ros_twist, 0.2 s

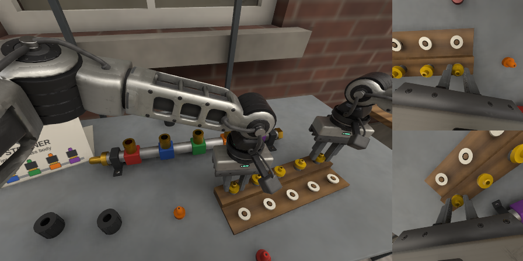R 423 -387 872, 1 0 -100, 21 98 0, 27. L 349 -116 872, 0 0 -100, 0 100 0, 27. Base. Camera 124 -7 1247, 76 -6 -65, -8 -100 0

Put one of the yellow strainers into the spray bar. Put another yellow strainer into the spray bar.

right_twist: {linear: {x: 0.000, y: 0.000, z: 0.010}, angular: {x: 0.00, y: 0.00, z: 0.00}}
right_gripper: {position: 0.023}
left_twist: {linear: {x: 0.000, y: 0.000, z: 0.005}, angular: {x: 0.00, y: 0.00, z: 0.00}}
left_gripper: {position: 0.023}
cmd_vel: {linear: {x: 0.000, y: 0.000}, angular: {z: 0.00}}
